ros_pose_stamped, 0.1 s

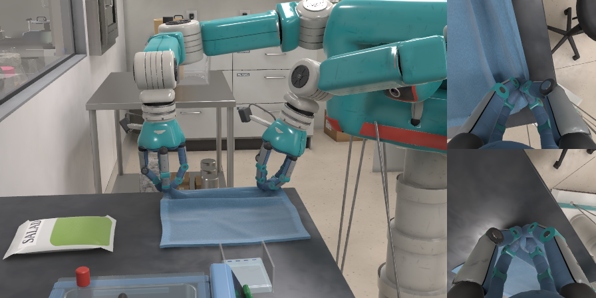R 522 -297 36, -1 4 -100, -78 63 4, 5, tips 0 -7 123, 9 0 124, 0 12 123, -9 0 122. L 386 -167 33, 22 -32 -92, -24 -93 27, 0, tips 0 4 121, 5 0 125, 0 -10 121, -10 0 121. Camera 1172 412 396, -72 -63 -29, -65 76 -1
right_pose: {position: {x: 0.5223, y: -0.2967, z: 0.0359}, orientation: {x: -0.431, y: 0.902, z: 0.023, w: 0.004}}
right_gripper: {position: 0.0050}
right_thumb: {thumb_x: 0.0000, thumb_y: -0.0068, thumb_z: 0.1233}
right_index: {index_x: 0.0093, index_y: 0.0000, index_z: 0.1236}
right_middle: {middle_x: 0.0000, middle_y: 0.0116, middle_z: 0.1226}
right_ring: {ring_x: -0.0088, ring_y: 0.0000, ring_z: 0.1225}
left_pose: {position: {x: 0.3858, y: -0.1666, z: 0.0326}, orientation: {x: 0.974, y: -0.102, z: 0.131, w: 0.152}}
left_gripper: {position: 0.0002}
left_thumb: {thumb_x: 0.0000, thumb_y: 0.0037, thumb_z: 0.1206}
left_index: {index_x: 0.0046, index_y: 0.0000, index_z: 0.1248}
left_middle: {middle_x: 0.0000, middle_y: -0.0099, middle_z: 0.1207}
left_ring: {ring_x: -0.0102, ring_y: 0.0000, ring_z: 0.1213}

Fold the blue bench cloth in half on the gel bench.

right_pose: {position: {x: 0.5292, y: -0.2900, z: 0.0493}, orientation: {x: -0.427, y: 0.904, z: 0.016, w: 0.006}}
right_gripper: {position: 0.0000}
right_thumb: {thumb_x: 0.0000, thumb_y: 0.0237, thumb_z: 0.0980}
right_index: {index_x: -0.0301, index_y: 0.0000, index_z: 0.0843}
right_middle: {middle_x: 0.0000, middle_y: -0.0270, middle_z: 0.0868}
right_ring: {ring_x: 0.0283, ring_y: 0.0000, ring_z: 0.0861}
left_pose: {position: {x: 0.3890, y: -0.1602, z: 0.0441}, orientation: {x: 0.976, y: -0.103, z: 0.127, w: 0.143}}
left_gripper: {position: 0.0000}
left_thumb: {thumb_x: 0.0000, thumb_y: -0.0202, thumb_z: 0.1004}
left_index: {index_x: -0.0353, index_y: 0.0000, index_z: 0.0811}
left_middle: {middle_x: 0.0000, middle_y: 0.0234, middle_z: 0.0903}
left_ring: {ring_x: 0.0259, ring_y: 0.0000, ring_z: 0.0888}
